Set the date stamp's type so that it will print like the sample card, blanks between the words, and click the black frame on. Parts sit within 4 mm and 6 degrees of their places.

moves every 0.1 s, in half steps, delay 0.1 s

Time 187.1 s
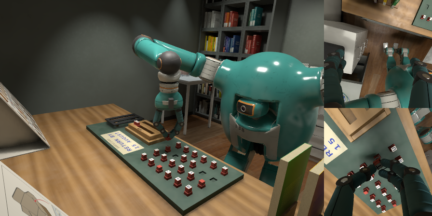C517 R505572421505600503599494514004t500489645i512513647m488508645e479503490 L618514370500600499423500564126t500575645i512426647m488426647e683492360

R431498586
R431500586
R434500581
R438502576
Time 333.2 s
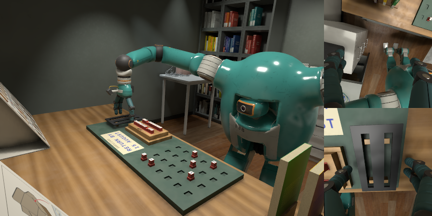C517 R460582483500600500437500578105t500438645i512560646m488561647e495512548 L618514370500600499423500564126t500575645i512426647m488426647e683491360

R500514500
R500508500
hold
hold
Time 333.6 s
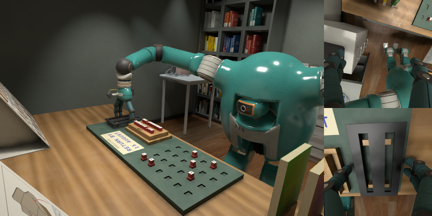C517 R460584483500600500437500578106t500438645i512561646m488561647e494512547 L618514370500600499423500564126t500575645i512426647m488426647e683491360

hold
Rt500508500i500491500m500492500
Ri500489500m500489500
Ri500494500
Rt500502500i500495500m500496500
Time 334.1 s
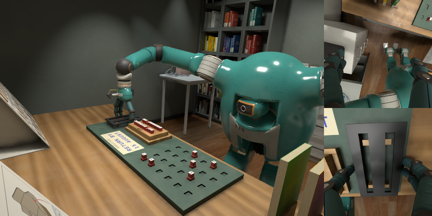C517 R460584483500600500437500578090t500445645i512552646m488552647e495512547 L618514370500600499423500564126t500575645i512426647m488426647e683491360

Rt500503501i500494500m500496500
Rt500522501i500480500m500482500
Rt500540495i500469497m500469497
Rt500543493i500467496m500468496
